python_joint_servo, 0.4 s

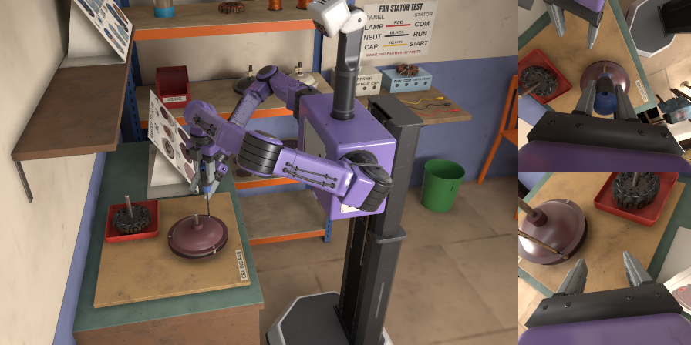R joints 94 82 62 134 39 37 26, 464 -203 86, 57 41 -71, 58 -81 0, 66. L joints 115 0 75 81 87 98 -86, 447 -95 220, 1 2 -100, -74 67 0, 33. Torso joints 737. Base. Camera 510 1072 988, -17 -82 -55, -98 21 -1
right.servo_j([1.640, 1.427, 1.081, 2.332, 0.677, 0.640, 0.453])
right.gripper.move(0.066)
left.servo_j([2.009, -0.007, 1.312, 1.407, 1.513, 1.710, -1.509])
left.gripper.move(0.033)
torso.move(0.737)
base.move(0.000, 0.000, 0.000)

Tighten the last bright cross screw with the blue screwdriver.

right.servo_j([1.640, 1.426, 1.081, 2.330, 0.679, 0.640, 0.452])
left.servo_j([2.012, 0.005, 1.313, 1.420, 1.519, 1.686, -2.330])
left.gripper.move(0.000)
